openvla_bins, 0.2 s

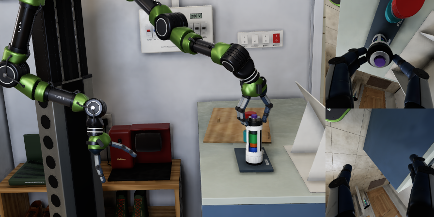R -169 218 1646, 60 78 17, 75 -62 23, 126, tips 0 -75 146, 12 74 147, -12 74 147. L 322 39 1529, 6 97 25, 96 -12 24, 57, tips 0 37 145, 12 -37 147, -12 -36 147. Base. Camera 1500, -5 -97 -26

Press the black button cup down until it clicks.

128 128 128 128 128 128 255 128 128 128 128 128 128 128 128 128 128 128 128 128 128 128 149 128 136 128 128 121 128 128 121 128 128 128 128
